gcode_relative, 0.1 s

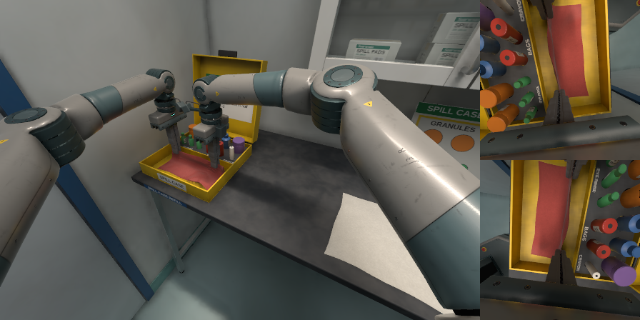R 697 67 57, 0 1 -100, 86 -52 0, 2. L 791 224 57, 0 -1 -100, -86 52 0, 2. Base. Head -2 36. Camera 144 -2 477, 80 -3 -59, -4 -100 0

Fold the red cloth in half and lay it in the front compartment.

T1 G91 G1 X2.3 Y-1.4 Z-5.1 A0.0 B0.0 C0.0 S0.2
T2 G91 G1 X1.8 Y-1.3 Z-5.0 A0.0 B0.0 C0.0 S0.4
